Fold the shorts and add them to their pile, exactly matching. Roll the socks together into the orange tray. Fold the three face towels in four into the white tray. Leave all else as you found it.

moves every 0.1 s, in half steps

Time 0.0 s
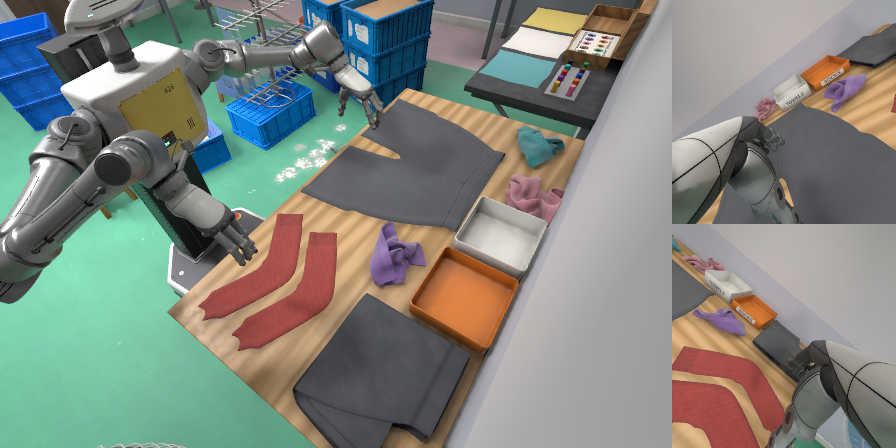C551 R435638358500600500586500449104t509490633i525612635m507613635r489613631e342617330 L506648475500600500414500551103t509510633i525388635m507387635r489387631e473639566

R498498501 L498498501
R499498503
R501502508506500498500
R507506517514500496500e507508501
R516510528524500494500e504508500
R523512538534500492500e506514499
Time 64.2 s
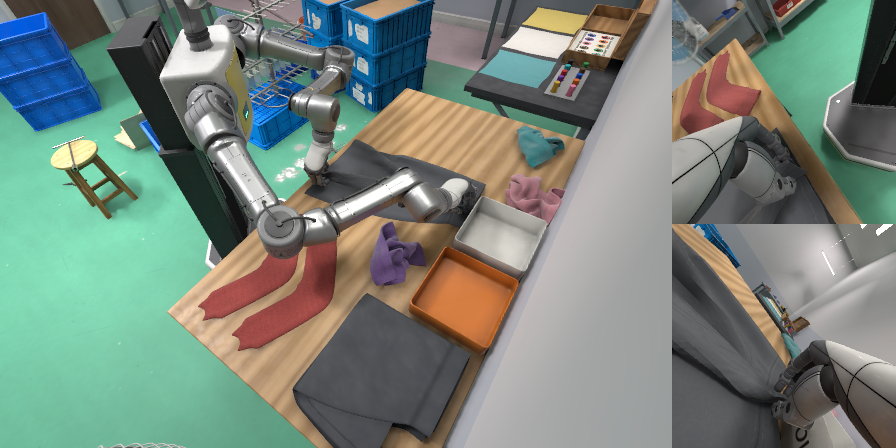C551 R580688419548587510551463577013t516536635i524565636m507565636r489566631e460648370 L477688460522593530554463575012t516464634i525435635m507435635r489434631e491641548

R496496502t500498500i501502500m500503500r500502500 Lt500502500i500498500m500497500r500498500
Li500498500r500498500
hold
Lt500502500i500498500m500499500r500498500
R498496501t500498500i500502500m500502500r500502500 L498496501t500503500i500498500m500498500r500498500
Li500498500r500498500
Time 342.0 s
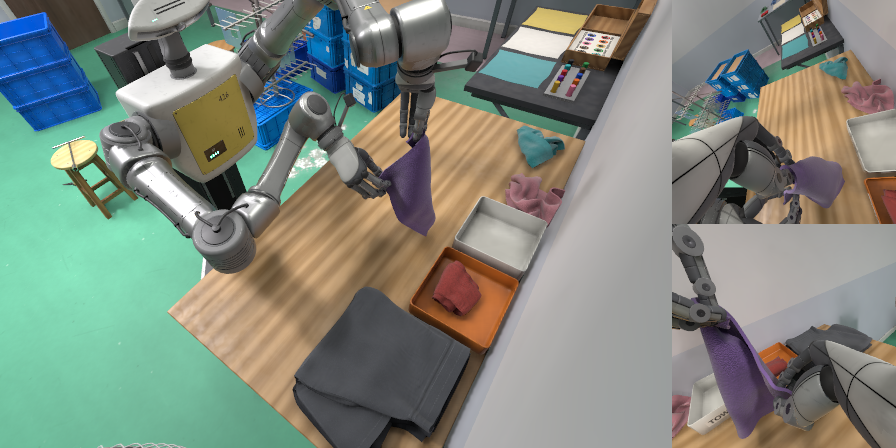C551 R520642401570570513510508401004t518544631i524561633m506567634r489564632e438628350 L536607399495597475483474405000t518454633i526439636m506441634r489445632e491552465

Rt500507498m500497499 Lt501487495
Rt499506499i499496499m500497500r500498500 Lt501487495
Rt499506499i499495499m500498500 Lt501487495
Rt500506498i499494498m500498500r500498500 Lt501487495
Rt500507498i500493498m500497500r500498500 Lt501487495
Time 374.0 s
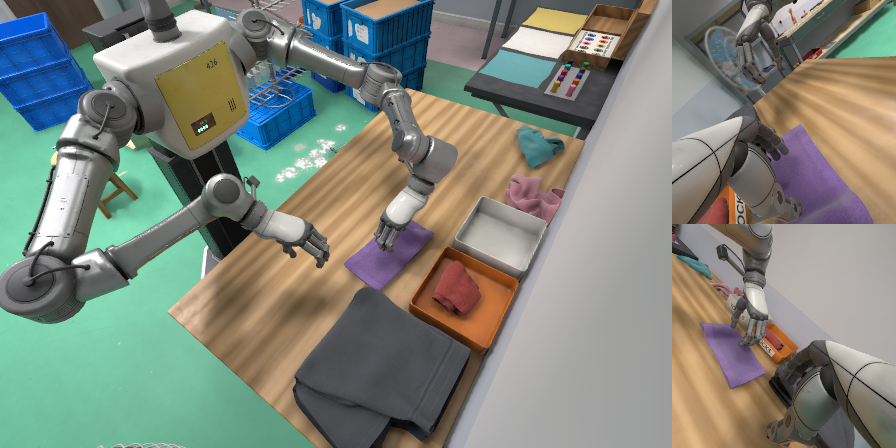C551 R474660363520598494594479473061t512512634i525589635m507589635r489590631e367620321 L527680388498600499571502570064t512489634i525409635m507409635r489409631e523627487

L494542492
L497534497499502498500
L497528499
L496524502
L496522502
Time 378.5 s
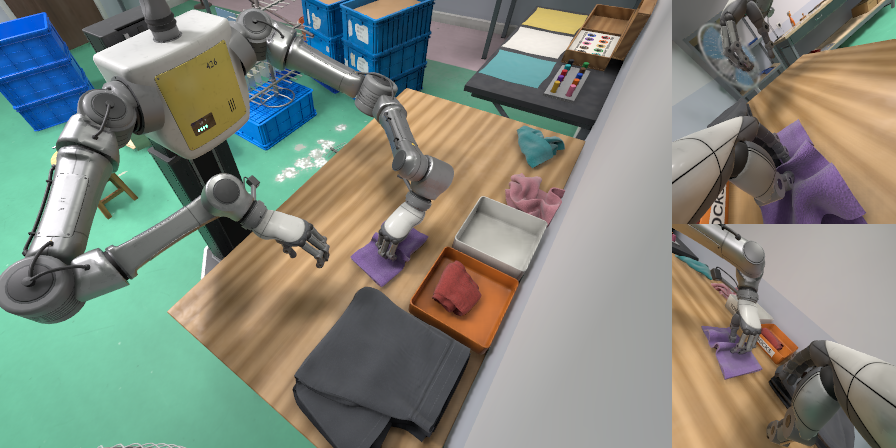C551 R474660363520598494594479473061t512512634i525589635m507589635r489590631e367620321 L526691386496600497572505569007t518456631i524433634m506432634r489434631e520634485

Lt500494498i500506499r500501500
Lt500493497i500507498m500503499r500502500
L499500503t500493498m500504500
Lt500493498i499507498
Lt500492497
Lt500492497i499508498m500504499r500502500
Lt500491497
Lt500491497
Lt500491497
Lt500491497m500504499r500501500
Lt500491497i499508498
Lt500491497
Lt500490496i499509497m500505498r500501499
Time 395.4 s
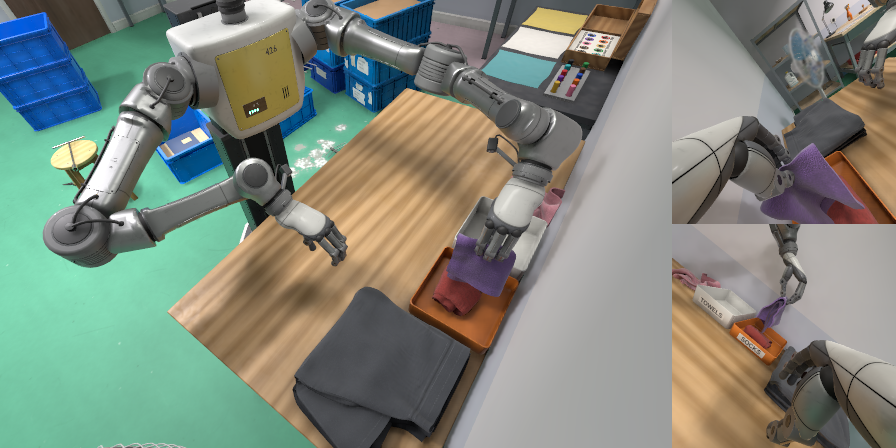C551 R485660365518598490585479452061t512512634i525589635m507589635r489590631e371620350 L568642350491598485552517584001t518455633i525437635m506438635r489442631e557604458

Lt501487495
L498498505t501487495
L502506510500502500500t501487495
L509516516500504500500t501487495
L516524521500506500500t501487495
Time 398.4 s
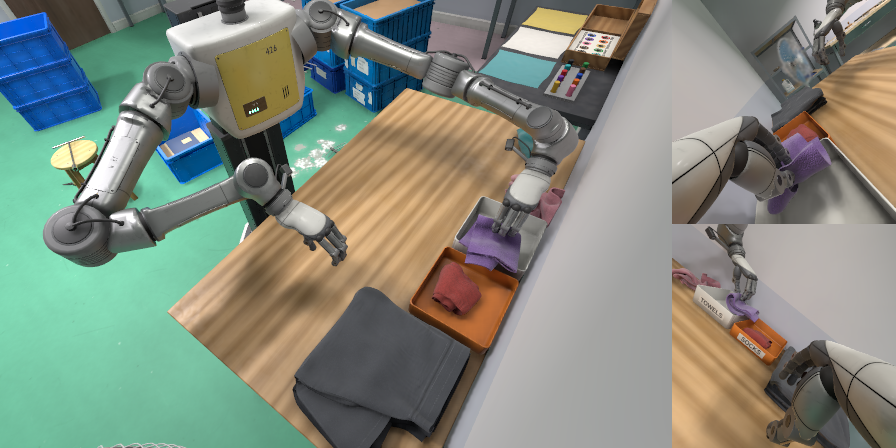C551 R485660365518598490585479452061t512512634i525589635m507589635r489590631e371620350 L593668384484596478555527579001t518455633i525436635m506438635r489442631e568622485

L516516526t501488495
L516516528501502497500t501488495
L516518528t501488495
L515518529503500497500t501488495
L514520527t501488496
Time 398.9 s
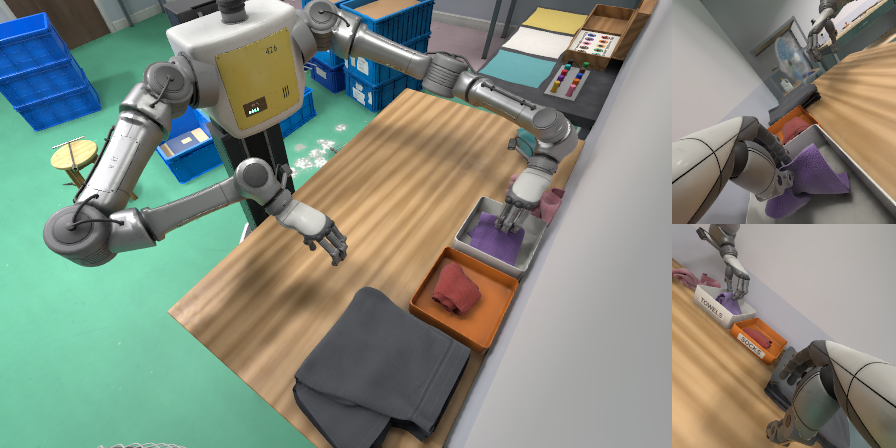C551 R485660365518598490585479452061t512512634i525589635m507589635r489590631e371620350 L598673390485596478556527579001t518455632i525437635m506438635r489442631e569624487

L513518525504500498500t501488496
L512514523506500498500t501487495
L511512521505500496500t501488495
L511510521505500496500t501488495
L511510519507500495500t501488495
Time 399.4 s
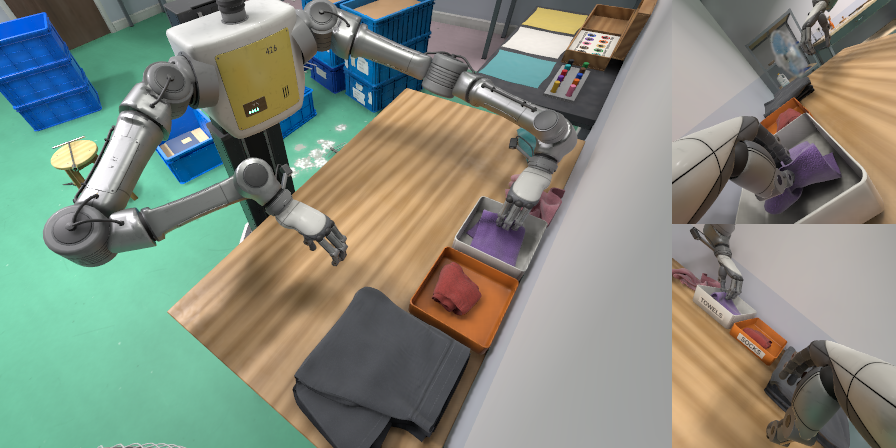C551 R485660365518598490585479452061t512512634i525589635m507589635r489590631e371620350 L602678396487598482556522580001t518455633i525437635m506438635r489442631e569624489

L507508517507500495500t501488495
L503510512505500496500t501487495
L498512505503500497500t501487495
L495516498503500497500t501487495
L493518494503500497500t501487495e496496476
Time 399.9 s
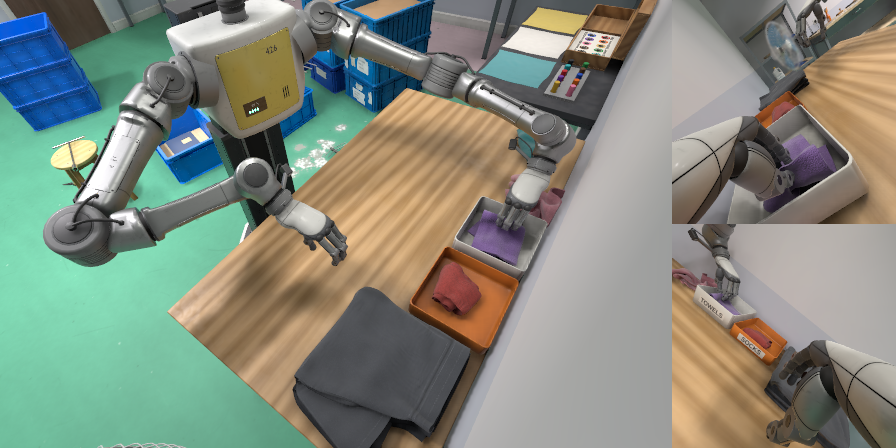C551 R485660365518598490585479452061t512512634i525589635m507589635r489590631e371620350 L603682398491599486557517581001t518455633i525437635m506438635r489442631e569625489

L492520492504500498500t501487495
L491516493504500498500t501487495
L491512495t501487495
Lt501487495
L496502502t501487495
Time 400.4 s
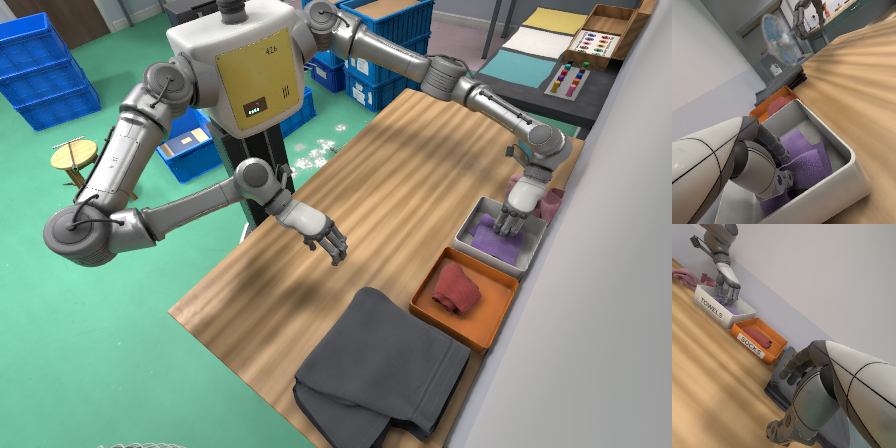C551 R485660365518598490585479452061t512512634i525589635m507589635r489590631e371620350 L602686396492599489557514581001t518455633i525437635m506438635r489442631e568625486

Lt501487495
Lt501487495
L496496502t501487495
L492480497t501487495
L489462490501500497500t501487495
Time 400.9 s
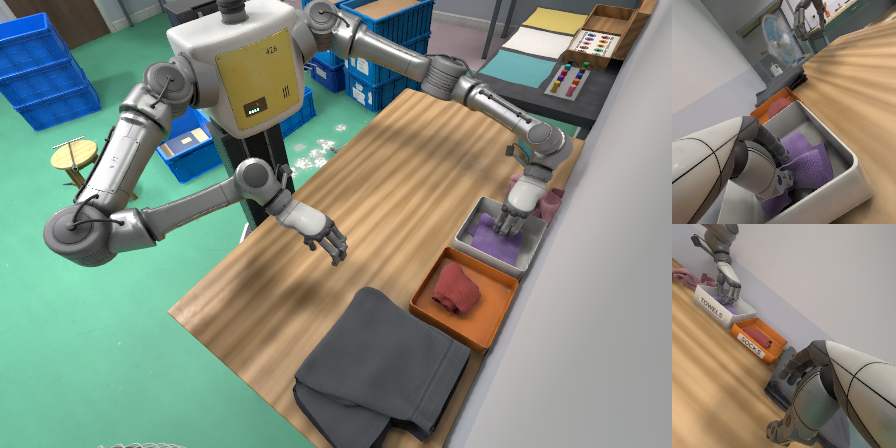C551 R485660365518598490585479452061t512512634i525589635m507589635r489590631e371620350 L601684396492599489557514581001t518455633i525437635m506438635r489442631e568625486

L484444483t501487495
L481434480503500497500t501487495
L480430478t501487495
L480430478504500498500t501487495
L479432476t501487495
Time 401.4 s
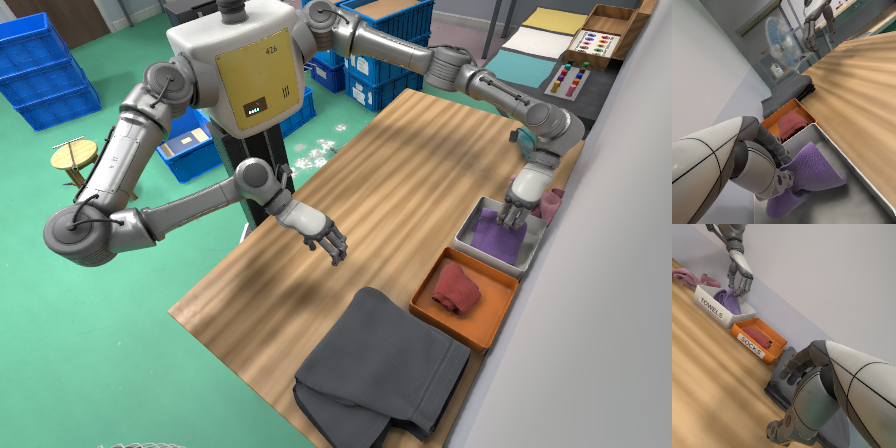C551 R485660365518598490585479452061t512512634i525589635m507589635r489590631e371620350 L597667390494599492557510581001t518455633i525437635m506438635r489442631e570618486

L479432476502500499500t501487495
L478428475502500499500t501487495
L478428475504500498500t501487495e494458470
L477432473t501487495e492456466
L477436473501502497500t501487495
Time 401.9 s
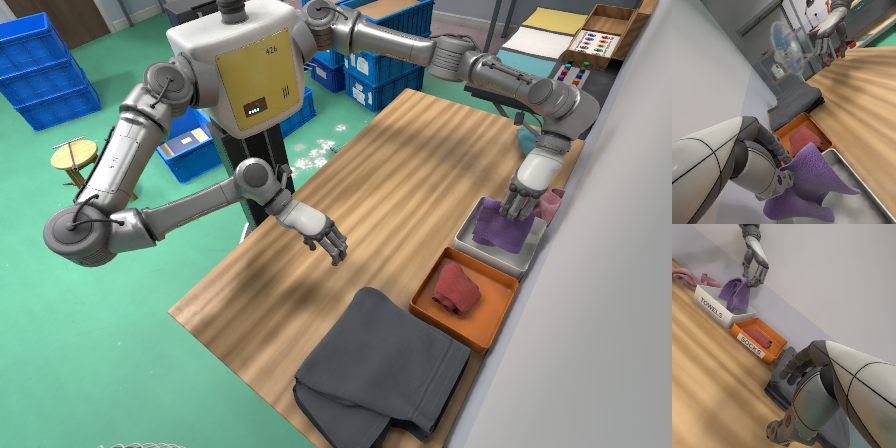C551 R485660365518598490585479452061t512512634i525589635m507589635r489590631e371620350 L593651383495600493557508582001t518455633i525437635m506438635r489442631e570609481

L475448472t501487495
L473462468t501487495
L471476463t501487495
L467482458t501487495
L462488453t501487495
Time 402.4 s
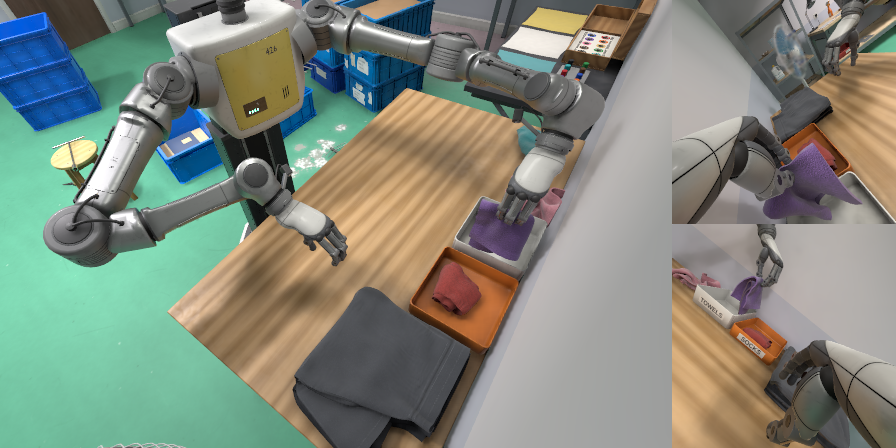C551 R485660365518598490585479452061t512512634i525589635m507589635r489590631e371620350 L585642372496600494558508581001t518455633i525437635m506438635r489442631e566604473

L459490450t501487495
L460492452t501487495
L464494457t501487495
L469500463t501487495
L473508468t501487495
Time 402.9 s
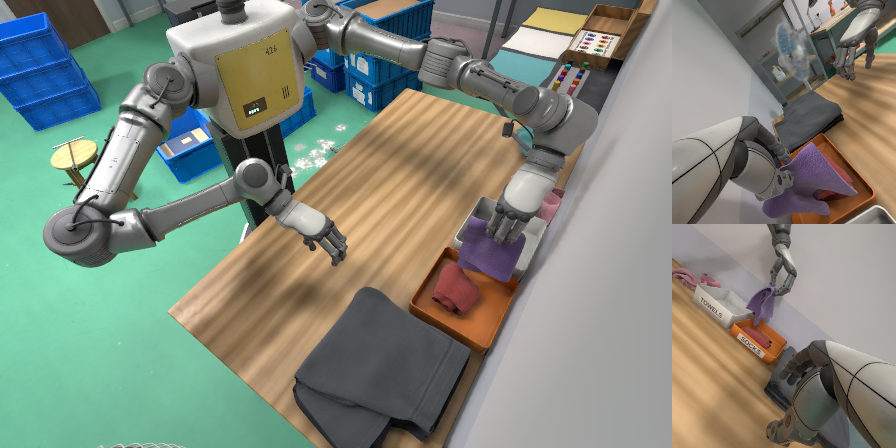C551 R485660365518598490585479452061t512512634i525589635m507589635r489590631e371620350 L577642361495600494558507581001t518455633i525437635m506438635r489442631e559602461

L475516474t501487495
L479522476t501487495
L484526483t501487495
L487528490t501487495
L497528503t501487495
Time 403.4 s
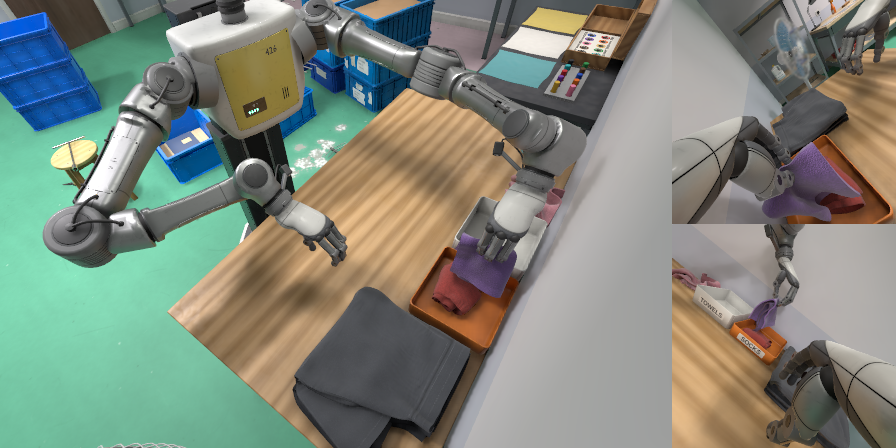C551 R485660365518598490585479452061t512512634i525589635m507589635r489590631e371620350 L572649354496600494558507581001t518455633i525437635m506438635r489442631e554604455

L504528514498498501500t501487495e503514503
L512530523494498502500t501487495e515518520
L517530530493500503500t501487495e518522523
L520530535493500505500t501487495e517528523
L518526531493500505500t501487495
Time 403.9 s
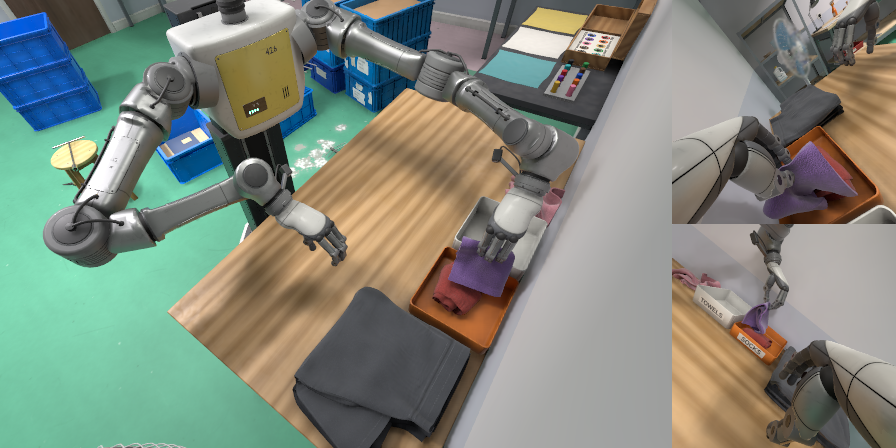C551 R485660365518598490585479452061t512512634i525589635m507589635r489590631e371620350 L576657360493599490557512581001t518455633i525437635m506438635r489442631e558610461

L510514522t501487495
Lt501487495
Lt501487495
L499498503t501487495
Lt501487495
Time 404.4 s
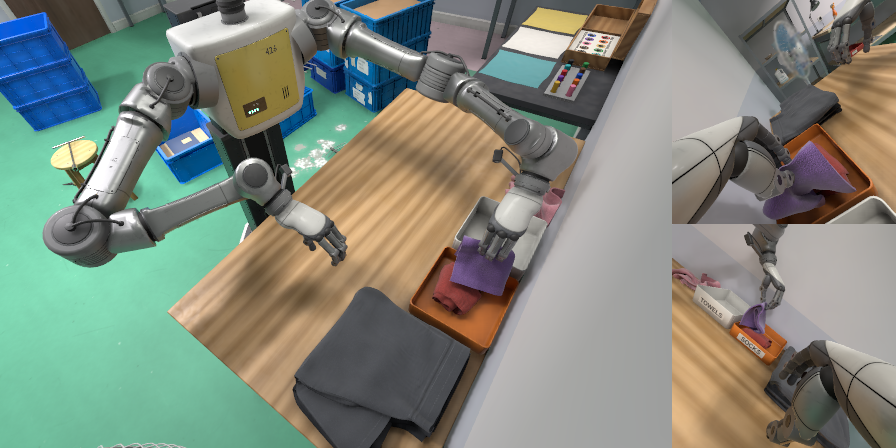C551 R485660365518598490585479452061t512512634i525589635m507589635r489590631e371620350 L577658361492599489557514581001t518455633i525437635m506438635r489442631e560612464

Lt501487495
Lt501487495
Lt501487495
L496496506t501487495
L496498506t501487495
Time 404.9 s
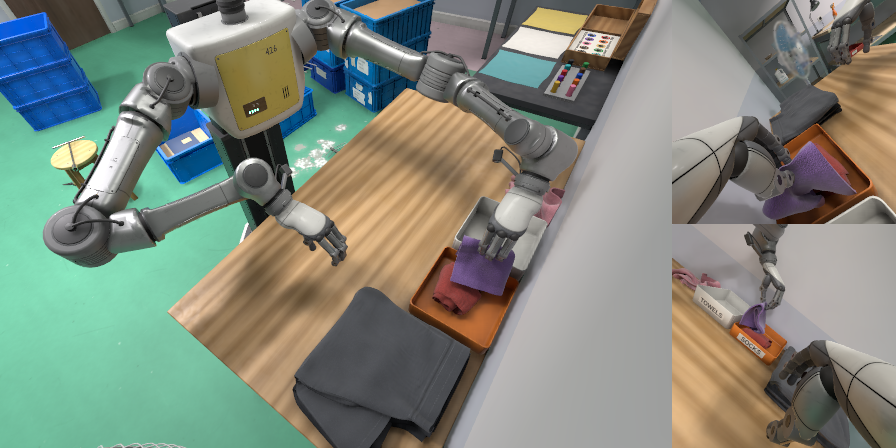C551 R485660365518598490585479452061t512512634i525589635m507589635r489590631e371620350 L577658361492599489557514581001t518455633i525437635m506438635r489442631e560612464

Lt501487495
Lt501487495
Lt501487495
Lt501487495
L502502510498500501500t501487495
L509508520497500503500t501487495
L517514530495500504500t501487495
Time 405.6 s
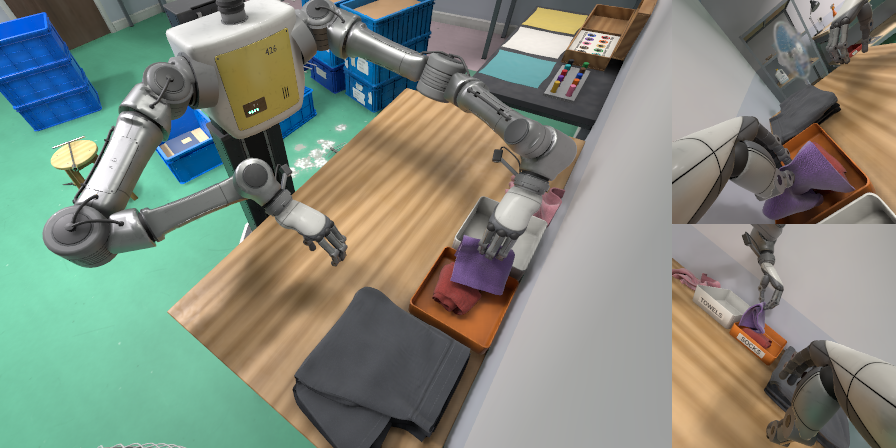C551 R485660365518598490585479452061t512512634i525589635m507589635r489590631e371620350 L577659362492599488557514581001t518455633i525437635m506438635r489442631e561613466

L521514533493500505500t501487495
L521514533493500505500t501487495
L519514533493500505500t501487495
L518514531493502505500t501487495
L521514533493500505500t501488495
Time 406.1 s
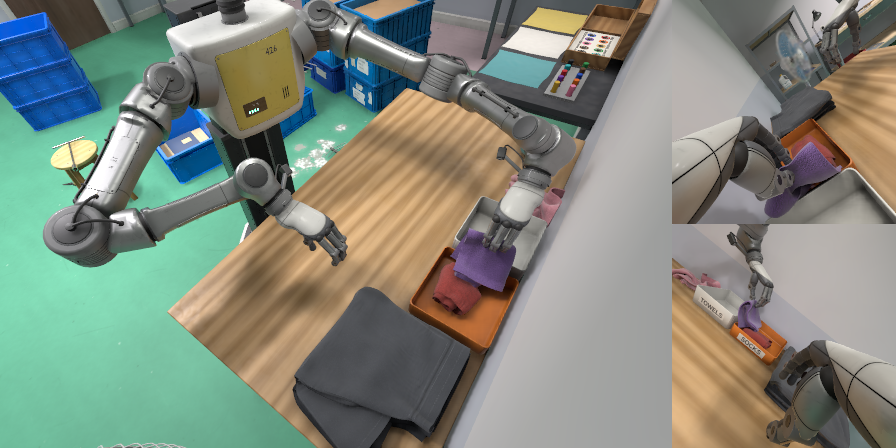C551 R485660365518598490585479452061t512512634i525589635m507589635r489590631e371620350 L583663370488598483556521580001t518455633i525437635m506438635r489442631e564618474

L519516533493500505500t501488495
L519520533493500505500t501488495
L519522533495500504500t501488495
L518524531495500504500t501487495
L518526531494500502500t501487495
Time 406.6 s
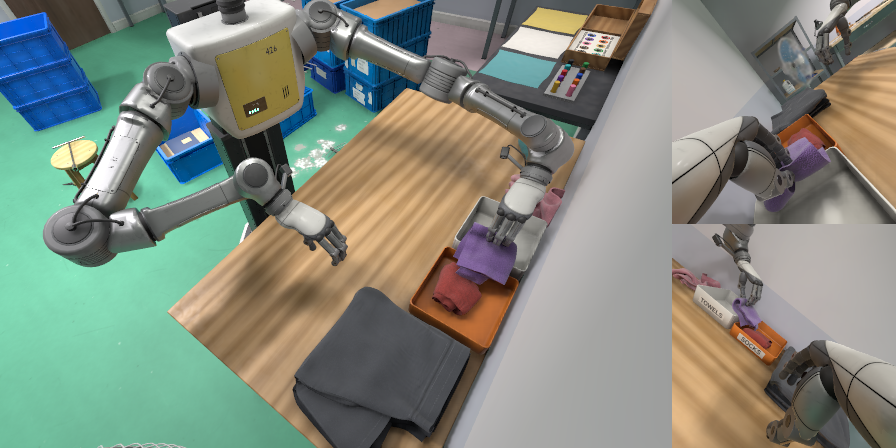C551 R485660365518598490585479452061t512512634i525589635m507589635r489590631e371620350 L588669378483596477555528578001t518455633i525437635m506438635r489442631e566623480

L517526530494500502500t501487495
L516526528t501487495
L516524526t501487495
L516524526t501487495
L514524527t501488495
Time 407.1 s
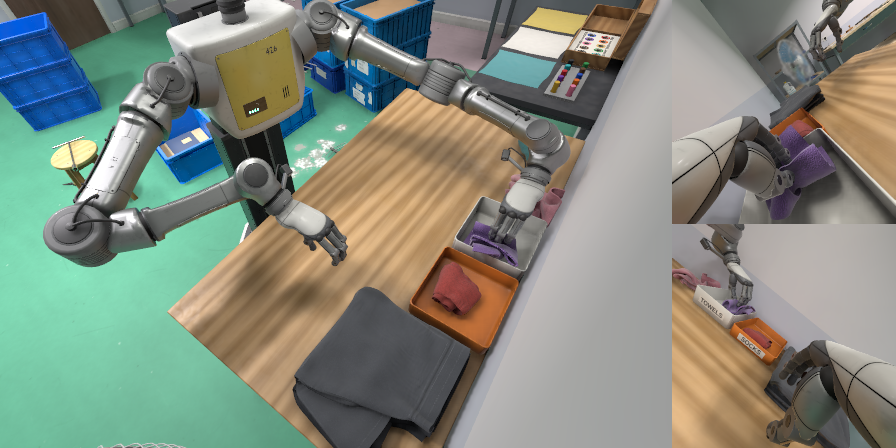C551 R485660365518598490585479452061t512512634i525589635m507589635r489590631e371620350 L593676384482595475555531578001t518455633i525437635m506438635r489442631e566627484

L513524525t501488495
L511522521t501488495
L511518519t501488495e498496490
L510516518502500499500t501488495
L510512518504500498500t501487495
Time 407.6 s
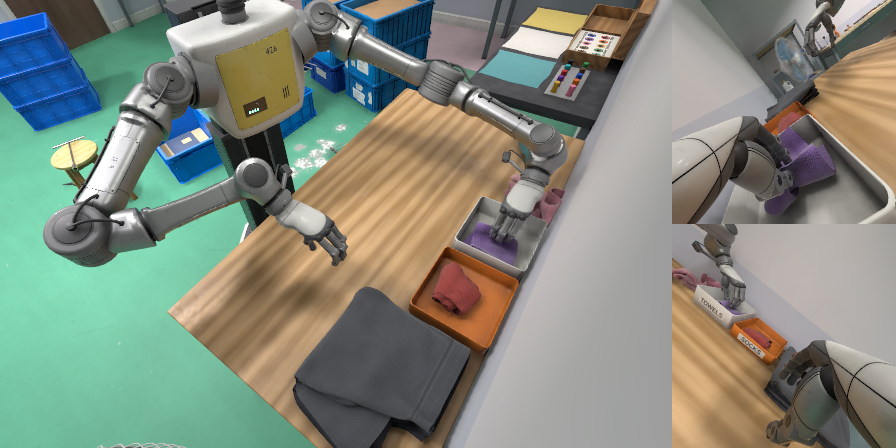C551 R485660365518598490585479452061t512512634i525589635m507589635r489590631e371620350 L597682390482595475555531578001t518455633i525437635m506438635r489442631e566628485

L507512517505500496500t501487495
L507508517507500495500t501487495
L505506515507500495500t501487495
L506504515507500495500t501487495
L507504517508500494500t501487495
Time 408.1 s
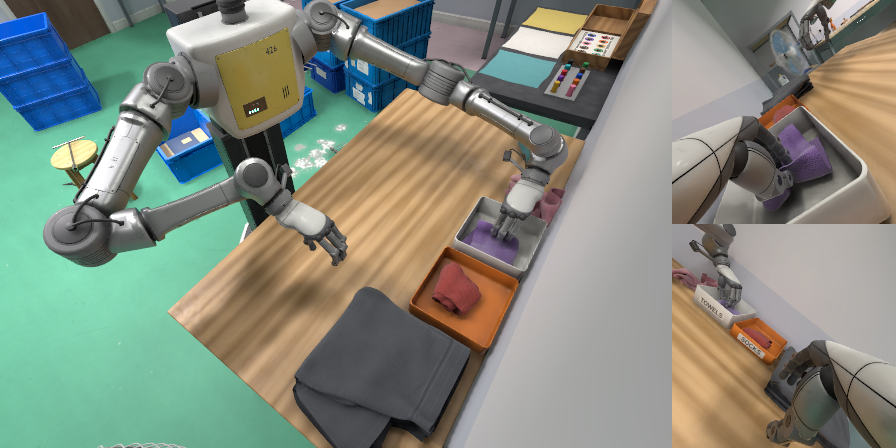C551 R485660365518598490585479452061t512512634i525589635m507589635r489590631e371620350 L599685393485597479556525579001t518455633i525437635m506438635r489442631e567628485

L508502518508500494500t501487495
L508500518509500492500t501487495
L507500517508500492500t501487495
L506500513507500495500t501487496
L502500510506500498500t501487496
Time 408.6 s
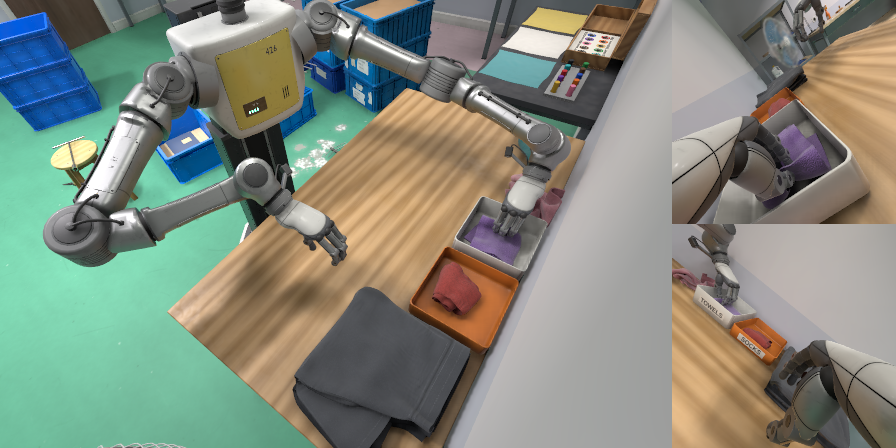C551 R485660365518598490585479452061t512512634i525589635m507589635r489590631e371620350 L602686397491599486557516581002t518456633i525437635m506438635r489442631e568626487

Lt501487495
Lt501487495r500501500
Lt501487495
Lt501487495
Lt501487495
L496490502t501487495
L494474496501500497500t501487495
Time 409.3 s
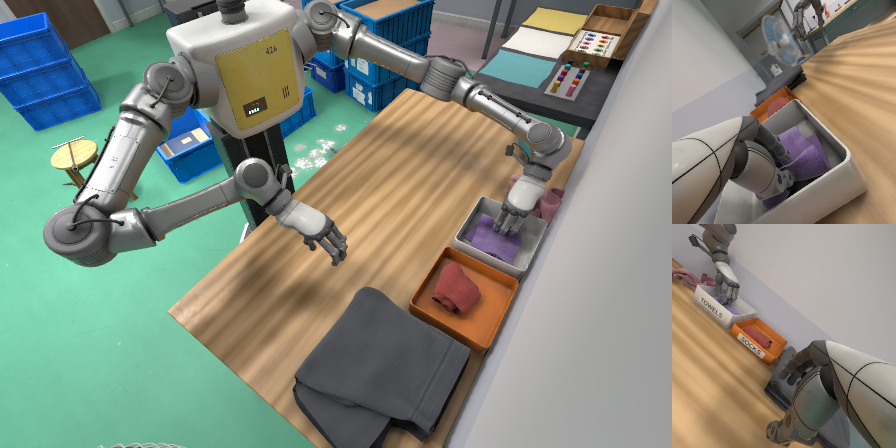C551 R485660365518598490585479452061t512512634i525589635m507589635r489590631e371620350 L602685397492599488557514581001t518455633i525437635m506438635r489443631e568626487

L490456491503500497500t501487495
L486442487t501487495
L486436487504500498500t501487495m500505498
L487434486t501487495e505462487
R499496503 L486434487502500499500t501487495
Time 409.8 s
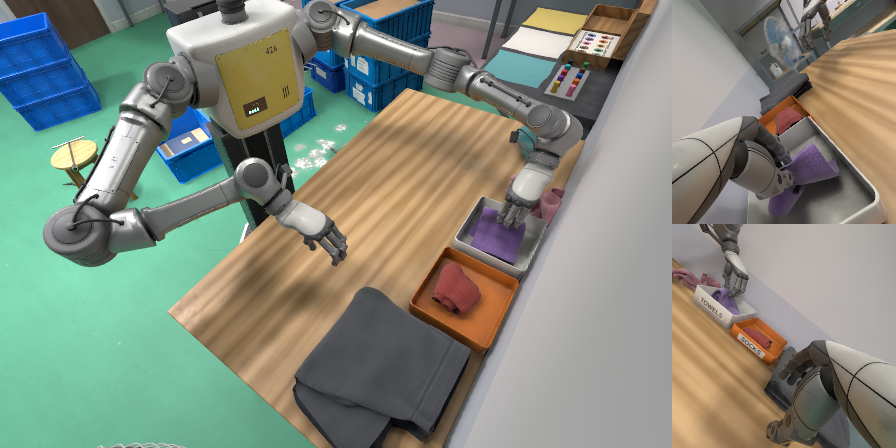C551 R485660365518598490585479452061t512512634i525589635m507589635r489590631e371620350 L600670394494599491557511581001t518455633i525437635m507438635r489443631e570620488

R501494502502500499500 L484436489502498499500t501487495
R503488501506500499500t500501500i500499500m500499500r500499500 L482438493502494499500t501487495
R504482500510502498500 L481438495500490500500t501487495
R504476500514502496500 L480438498500488500500t501487495
R507472501515502495500i500499500m500499500 L478440499500486500500t501487495
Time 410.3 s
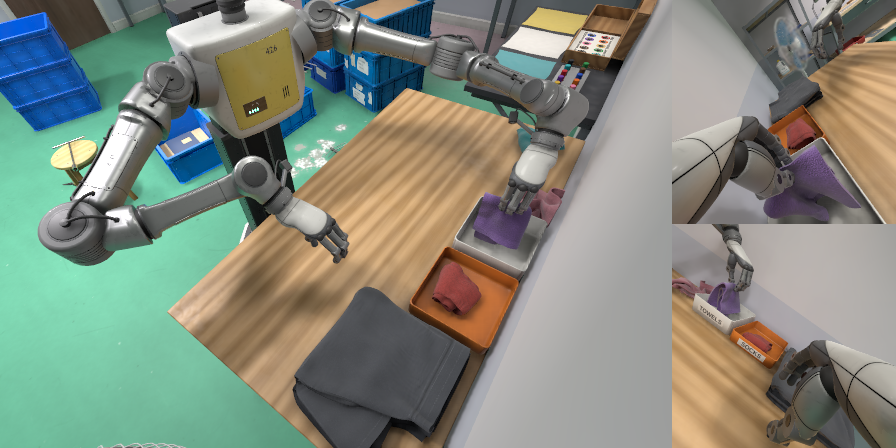C551 R487656365520598498585482450059t512513634i525588635m507589636r489589631e371617349 L595655392495600492551509585001t518455633i525437635m507438635r489443631e573614492

R508468499517502495500t500502500i500499500r500499500 L476440500500484500500t501487495
R509468500517502495500t500507500i500496500m500498500 L474440500500482500500t501487495
R509466500517500495500t500501500i500499500m500499500r500498500 L473440503500480500500t501487495e510472524
R507468501518500492500m500499500r500499500 L473444503500480500500t501487495
R507468501518502492500t500498500r500499500 L474444505500480500500t501487495
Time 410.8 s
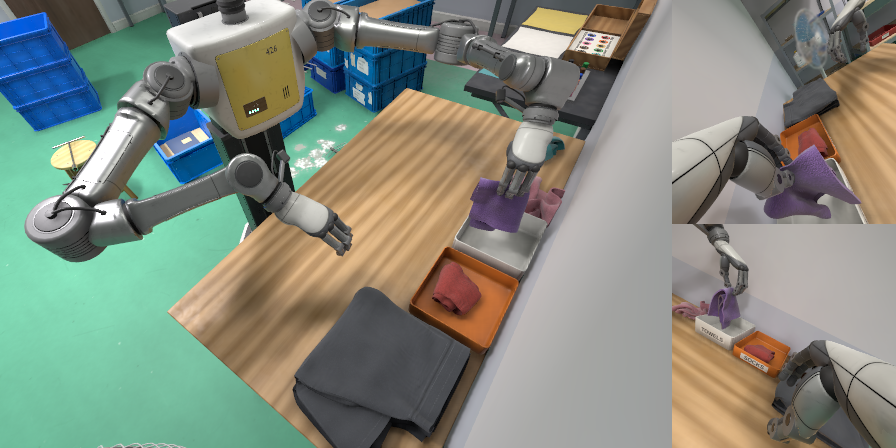C551 R489649366524596512583486447055t513516634i525586635m507587636r489587631e370612349 L590641391497600492538509592001t518455633i525437635m507437635r489443631e575607499

R507470501516504491500 L474444505500480500500t501487495
R510470502516504491500i500499500m500499500 L473446507498478501500t501487495
R509470505518504490500 L471448508498476501500t501487495
R509468507518504490500r500499500 L469446509500472500500t501487495
R509468505518504490500 L465446511500470500500t501487495
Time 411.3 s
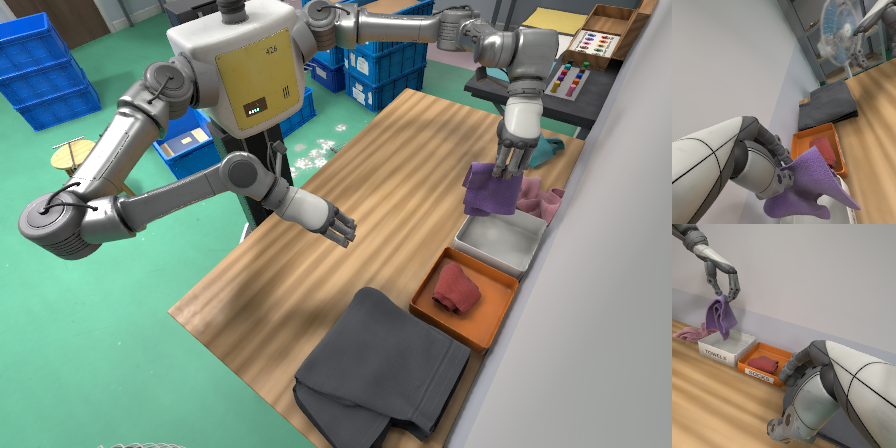C551 R493640367533591527580488441055t513515634i525586635m507586636r489587631e368610349 L582626393499600491515509599001t518455633i525437635m507438635r489443631e577601506

R511468504519506489500t500501500 L465446511500470500500t501487495
R511468506520506487500 L464450513500470500500t501487495
R512468508520506487500i500499500m500499500 L464450513501468502500t501487495
R510468509519506489500e502498499 L464452513498466501500t501487495
R510470509518506490500t500501500r500499500 L464454513498466501500t501487495
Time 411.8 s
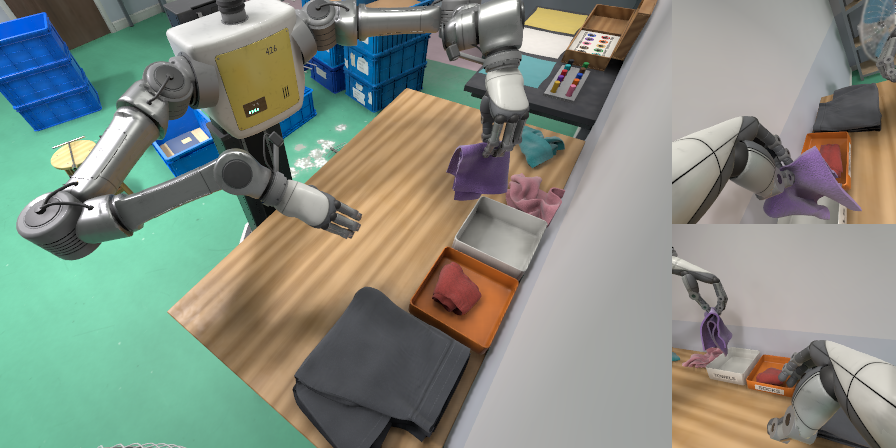C551 R496632369543581540576492435053t513516634i525585635m507585636r489586631e368610349 L573614396502600491486510599001t518455633i525437635m507438635r489443631e577594509

R512468508518506490500 L464456513500468500500t501487495
R512470508517504488500 L466458512501468502500t501487495e498470490
R510472509517504488500 L466462512501468502500t501487495
R510474509518504490500 L467464514502470499500t501487495
R510474509516506491500 L467464514502470499500t501487495
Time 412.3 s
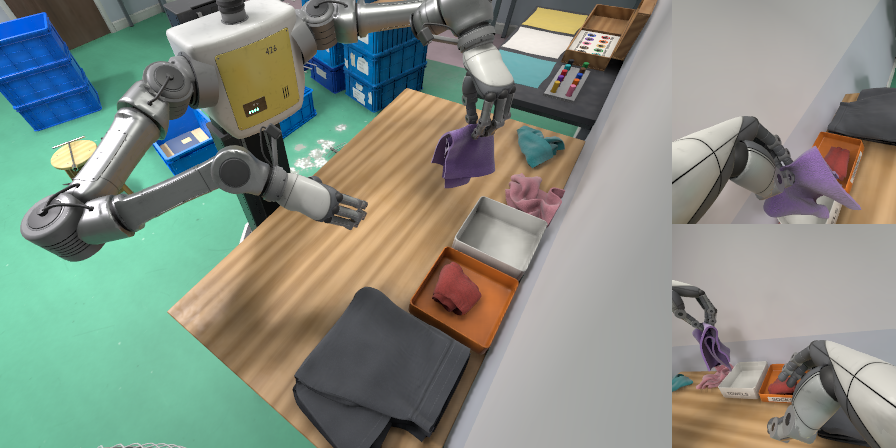C551 R500624371552570550573496431053t513517634i525585635m507585636r489586631e369611349 L565604399504600492459509591001t518455633i525437635m507438635r489443631e577587507

R513474510515506489500i500499500m500499500 L467466514500468500500t501487495
R514474512515506489500 L465468515500466500500t501487495
R514474512515506489500 L465468515500466500500t501487495
R514472512514506487500 L465466515500466500500t501487495
R514474512512504488500t500501500r500499500 L464468513502466499500t501487495
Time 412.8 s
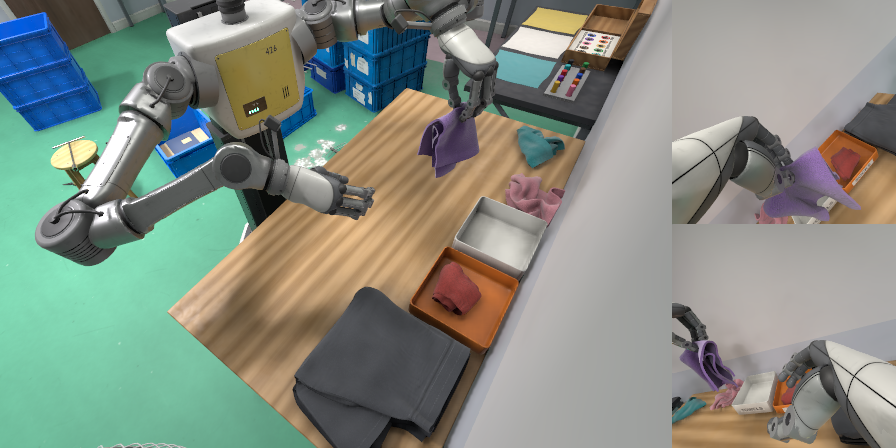C551 R504617374561557555568498427052t513517634i525584635m507584636r489586631e371616349 L556596402506600492433509574001t518455633i525437635m507438635r489443631e575580501

R514474513512504488500 L464470513502466499500t501487495e485462461
R512476512512506488500 L465472515502466499500t501487495e483448470
R512478512510506489500 L468474516500468500500t501487495e480438478
R510480513509504492500 L471476515500472500500t501487495e478438484
R510482513509504492500 L475478513501474502500t501487495e478444485
